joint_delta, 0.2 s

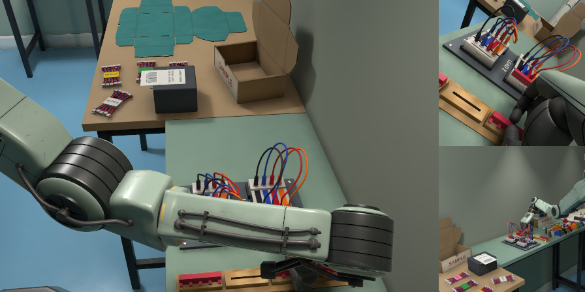R joints 22 47 50 36 -108 -103, 685 -124 21, 1 -1 -100, 1 100 -1, 0, tips 22 44 128, 25 67 130, 8 53 80, -13 49 72. Torso joints 557. Base. Camera 516 -525 633, 8 77 -64, 100 -9 1

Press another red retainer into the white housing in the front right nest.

Rt501507497i501494497m500500497r500501498 B500500500
